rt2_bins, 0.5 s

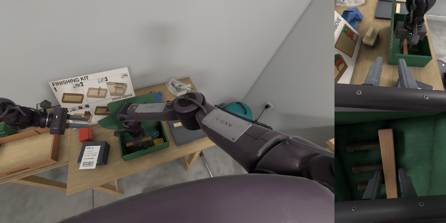R 477 64 817, 0 1 -100, 100 7 0, 29. L 538 273 1020, 6 -82 -57, -100 -7 0, 28. Camera 128 -14 1566, 56 -15 -81, -25 -97 0

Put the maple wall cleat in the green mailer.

0 128 128 159 127 129 128 195 128 128 128 128 128 128 190
